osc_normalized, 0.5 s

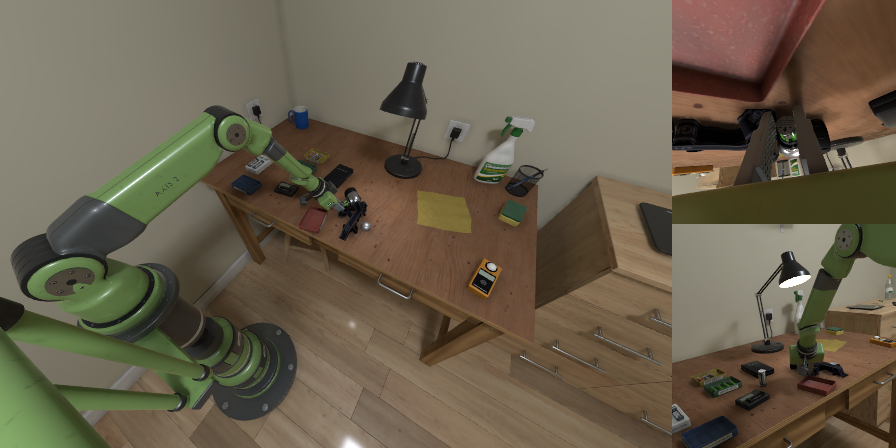R 589 -154 7, 45 -35 -82, 62 78 0, 24. Camera 66 -441 631, 55 32 -77, 51 -86 0

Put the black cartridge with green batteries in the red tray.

[-0.024, 0.022, -0.005, 0.019, 0.026, 0.011, 1.00]
